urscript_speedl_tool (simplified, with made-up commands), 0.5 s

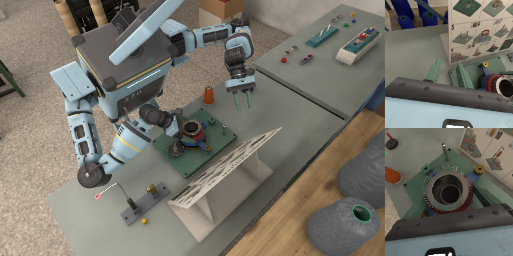R -48 812 629, 69 71 14, 20 0 -98, 110. L 186 716 669, 18 71 -68, -97 1 -24, 38. Base. Camera 1750, -3 78 62, 100 4 0

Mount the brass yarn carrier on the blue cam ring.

right: speedl(in_tool([-0.004, 0.000, -0.025, -0.01, 0.00, 0.01]), a=5)
right: rq_move(0)
left: speedl(in_tool([0.000, -0.001, -0.001, -0.04, 0.00, 0.04]), a=5)
left: rq_move(160)
set_base([0.000, 0.000, 0.000])
